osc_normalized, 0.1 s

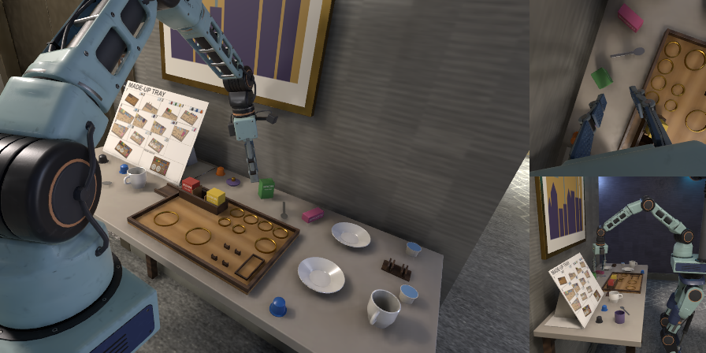R 627 93 109, 12 -19 -97, -81 -58 1, 54. Base. Camera -70 -339 521, 77 43 -46, 53 -84 10

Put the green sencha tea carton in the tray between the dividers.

[0.072, -0.029, -0.001, -0.036, -0.023, 0.090, 0.22, 0.000, 0.000, 0.000]
